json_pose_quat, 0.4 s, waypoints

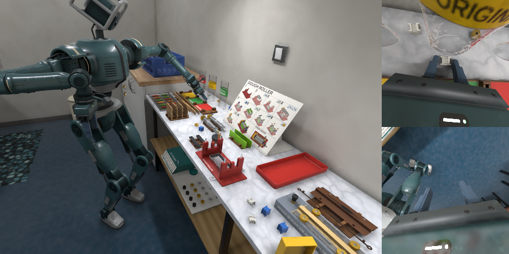R 270 -346 179, 0 1 -100, 51 -86 -1, 66. L 387 656 16, 47 41 -78, 66 -75 0, 34. Base. Camera 908 -841 597, -34 81 -48, 91 41 4
{"right": {"position": [0.270, -0.346, 0.179], "rotation": [0.005, -0.964, -0.267, -0.003], "gripper": 0.066}, "left": {"position": [0.387, 0.656, 0.016], "rotation": [0.115, -0.883, -0.335, -0.308], "gripper": 0.034}, "base": [0.000, 0.000, 0.000]}

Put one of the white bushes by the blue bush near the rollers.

{"right": {"position": [0.270, -0.346, 0.178]}, "left": {"position": [0.387, 0.656, 0.017], "gripper": 0.000}}
